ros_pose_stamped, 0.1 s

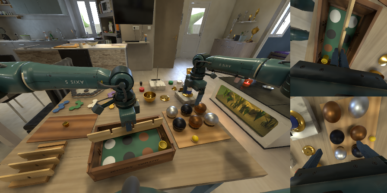R 561 -326 151, 0 0 -100, -99 -12 0, 110. L 380 27 159, 0 1 -100, 98 18 0, 5. Base. Camera 117 -10 486, 82 -9 -57, -11 -99 0
right_pose: {position: {x: 0.5607, y: -0.3260, z: 0.1509}, orientation: {x: 0.749, y: -0.663, z: -0.001, w: 0.002}}
right_gripper: {position: 0.1100}
left_pose: {position: {x: 0.3798, y: 0.0269, z: 0.1586}, orientation: {x: -0.641, y: -0.767, z: -0.001, w: 0.004}}
left_gripper: {position: 0.0048}
base: {forward: 0.0000, left: 0.0000, turn_left: 0.000}

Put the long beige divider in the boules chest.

right_pose: {position: {x: 0.5608, y: -0.3260, z: 0.1508}, orientation: {x: 0.749, y: -0.662, z: -0.001, w: 0.002}}
left_pose: {position: {x: 0.3791, y: 0.0206, z: 0.1537}, orientation: {x: -0.661, y: -0.750, z: 0.003, w: 0.001}}
left_gripper: {position: 0.0000}
base: {forward: -0.0002, left: -0.0001, turn_left: 0.000}
